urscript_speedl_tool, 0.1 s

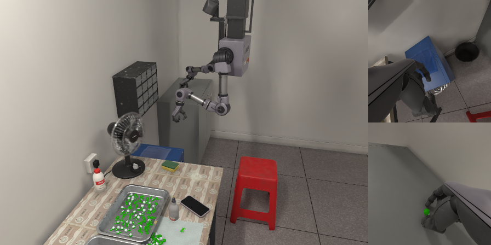R -21 982 2717, 1 100 -3, -100 1 -2, 15, tips 15 25 124, 22 67 126, 5 44 74, -11 40 66, -27 38 60. L -34 925 1878, 45 88 -11, 89 -46 0, 18, tips 16 -24 108, 23 -69 110, 5 -44 74, -11 -40 66, -27 -38 60. Base. Camera 1797, -1 45 90, 100 2 0

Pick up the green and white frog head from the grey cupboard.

speedl(in_tool([0.000, 0.000, 0.000, 0.00, 0.00, 0.00]), a=5) # right
rq_move(222) # right
set_thumb([-0.001, 0.021, 0.010]) # right
set_index([-0.001, -0.047, -0.002]) # right
set_middle([0.000, 0.000, 0.000]) # right
set_ring([0.000, 0.000, 0.000]) # right
set_little([0.000, 0.000, 0.000]) # right
speedl(in_tool([0.000, 0.000, 0.000, 0.00, 0.00, 0.00]), a=5) # left
rq_move(208) # left
set_thumb([0.000, 0.000, 0.000]) # left
set_index([0.000, 0.000, 0.000]) # left
set_middle([0.000, 0.000, 0.000]) # left
set_ring([0.000, 0.000, 0.000]) # left
set_little([0.000, 0.000, 0.000]) # left
set_base([0.000, 0.000, 0.00])
